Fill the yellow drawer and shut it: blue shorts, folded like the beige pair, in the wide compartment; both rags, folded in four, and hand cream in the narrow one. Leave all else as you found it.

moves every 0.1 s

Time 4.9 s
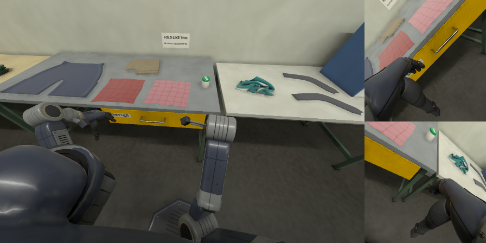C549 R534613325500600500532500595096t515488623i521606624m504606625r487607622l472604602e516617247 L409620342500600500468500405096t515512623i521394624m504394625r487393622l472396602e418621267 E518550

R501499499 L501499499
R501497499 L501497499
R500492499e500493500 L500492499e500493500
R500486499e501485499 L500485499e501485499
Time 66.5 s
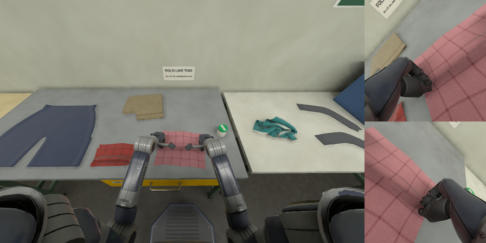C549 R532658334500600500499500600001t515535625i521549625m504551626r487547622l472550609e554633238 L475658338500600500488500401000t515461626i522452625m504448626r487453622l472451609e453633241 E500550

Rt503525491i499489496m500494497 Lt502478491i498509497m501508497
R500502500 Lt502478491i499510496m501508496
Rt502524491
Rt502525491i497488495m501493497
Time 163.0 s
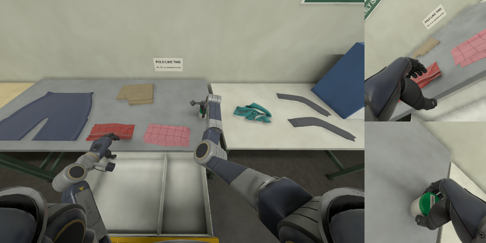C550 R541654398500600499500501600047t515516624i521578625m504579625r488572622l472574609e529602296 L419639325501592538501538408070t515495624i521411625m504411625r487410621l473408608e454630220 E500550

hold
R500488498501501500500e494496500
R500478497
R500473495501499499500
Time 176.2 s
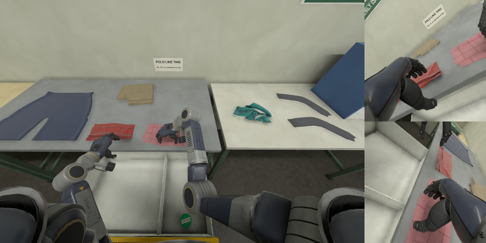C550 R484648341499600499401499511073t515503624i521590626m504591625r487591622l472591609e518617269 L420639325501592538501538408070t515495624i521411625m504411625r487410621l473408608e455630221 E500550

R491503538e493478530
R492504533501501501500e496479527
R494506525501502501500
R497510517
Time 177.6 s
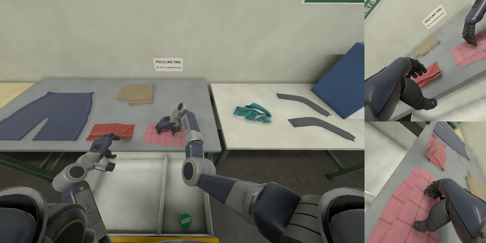C550 R480656359498600500401498513073t515503624i521590626m504591625r487591622l472591609e518608284 L420639325502592538501538408070t515495624i521411625m504411625r487410621l473408608e455630221 E500550

hold
hold
R501501500
R501504500
R501506499
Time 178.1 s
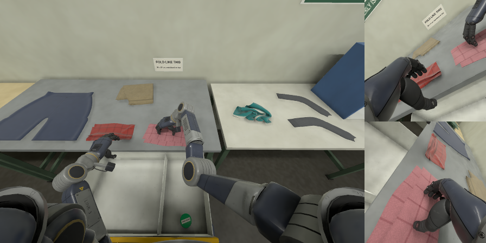C550 R480657359498600500401498513073t515503624i521590626m504591625r487591622l472591609e519608284 L420639325502592538501538408070t515495624i521411625m504411625r487410621l473408608e455630221 E500550

R501507498
R501507499
R501508499
hold
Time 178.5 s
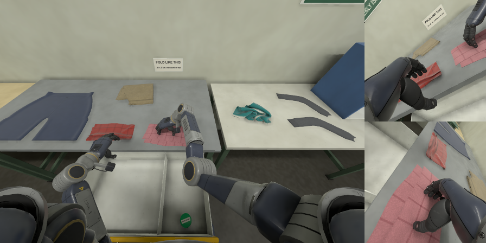C549 R479659360498600501401498513074t515502624i521590626m504590625r487591622l472591609e519608285 L419639325502592539501539408070t515495624i521411625m504411625r487410621l473408608e454630221 E500550

R502507499t501502501
R502506499t501503501
hold
R502505498
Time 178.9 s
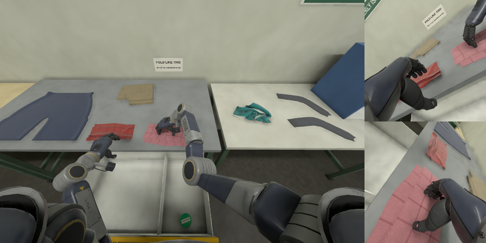C549 R479659360499600500401499513073t516502625i521590626m504590625r487591622l472591609e519608285 L420639325502592538501538408070t515495624i521411625m504411625r487410621l473408608e454630221 E500550

Rt500502500m499500500r500498500l500499500
Rt500507500i500497500m500498500r500494500l500496500
R502505498t500515500i500493500m500496500l500497500
Rt500522499i500489500m500493500r500496500l499500499
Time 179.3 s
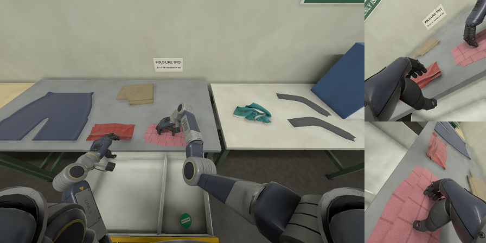C549 R480659360499600500401499513066t515506624i521586626m504588625r488585622l473584611e519608285 L419639325502592538501538408070t515495624i521411625m504411625r487410621l473408608e454630221 E500550

Rt501523499i500490500m500493500r500497500l499500499
Rt501521498i500490499m500492499r500494500l499498498
Rt501517497i500489498m500490499r500491500l499494498
Rt501514497i500489498m500489499r500489500l500492498
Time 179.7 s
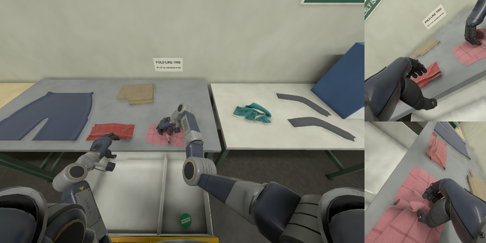C549 R480659359499600500401499513035t516526623i521575625m504578624r488579622l473579610e519608284 L419639325501592538501538408070t515495624i521411625m504411625r487410621l473408608e454630221 E500550

Rt501511498i500490499m500491500r500491500l500493499
Rt501508499i500492500m500492500r500492500l500493500
Rt500506499i500493500m500494500r500494500l500494500
Rt500506499i500493499m500494500r500494500l500494500
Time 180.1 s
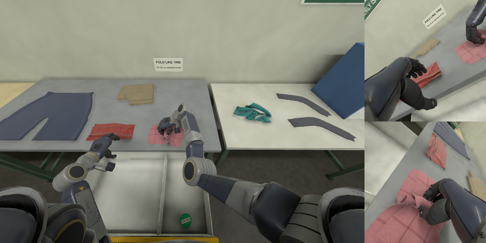C550 R479659359498600500401498513012t516538621i521564624m504567624r488567622l473569609e519608284 L420639325502592538501538408070t515495624i521411625m504411625r487410621l473408608e455630221 E500550

Rt500506499i500493499m500494500r500494500l500495500
Rt500506499i500494499m500495500r500495500l500495500
Ri500495499m500496500r500496500l500496500
Rt500502500i500496500m500497500r500496500l500496500
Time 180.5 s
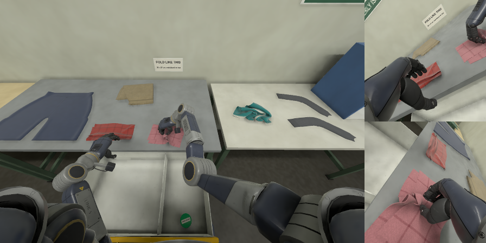C550 R479659359498600500401498513005t516541621i521560624m504561624r488561622l472563609e519608284 L420639325502592538501538408070t515495624i521411625m504411625r487410621l473408608e455630221 E500550

Rt500497501i500498500r500496500l500497500
Rt500495502i500499501m500499501l500497500
Rt499495502r500498500
Rt499495502i500500501l500498500
Rr500498500l500498500
hold
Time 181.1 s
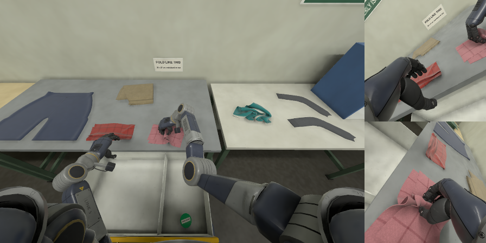C549 R479659359498600500401498513008t516537623i521560625m504560625r488557622l472559609e519608284 L420639325502592538501538408070t515495624i521411625m504411625r487410621l473408608e455630221 E500550

Rt500496501
Rl500499500
hold
R501500499500500500500
R502501499t500503500i500497500m500498500
R503504498500500499500t501513496i500493498m500495499
Rt502521492i500488496m500493498r500499500
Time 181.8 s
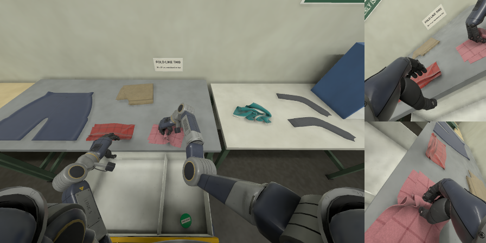C550 R479659359498600500401498513008t516537623i521559625m504559625r488556622l472557609e519608284 L420639325502592538501538408070t515495624i521411625m504411625r487410621l473408608e455630221 E500550

Rt502519492i500489496m500493498r500498500l500499500
Ri499489496l500498500
Rt502518493r500498499
Rt502518492i499488496m501495498r500498499
Rt502519492l501499500
Rm500494498r500498500
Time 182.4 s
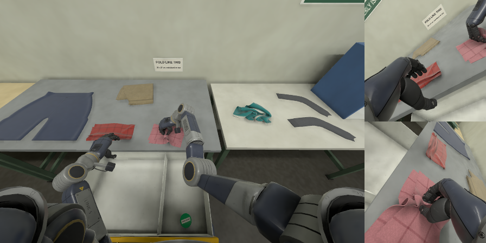C549 R480659359498600501401498513001t516540622i521557625m504556624r487554622l472555609e519608284 L419639325502592538501538408070t515495624i521411625m504411625r487410621l473408608e454630221 E500550

Ri500487495m500494498l500499500
Rr500498500l500499500
Rt502520492l500499500
hold
Rl500499500
R501500497t502520491i498487495m500493497r500498500
R501494497
R500486498i499486495
